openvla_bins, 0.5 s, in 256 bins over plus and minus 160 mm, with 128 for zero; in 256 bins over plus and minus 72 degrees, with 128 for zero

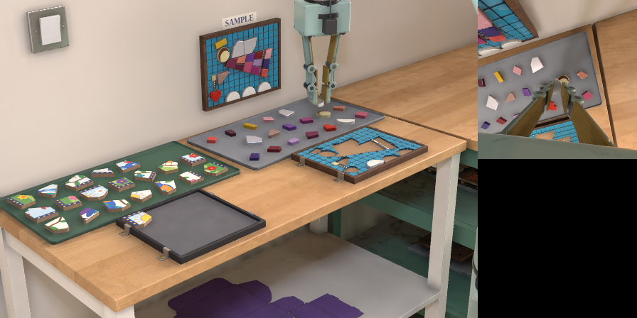R 205 -167 2027, 1 91 41, 96 -13 26, 21. Camera 723, -2 -92 -39

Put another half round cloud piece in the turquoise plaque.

166 160 50 126 60 99 26
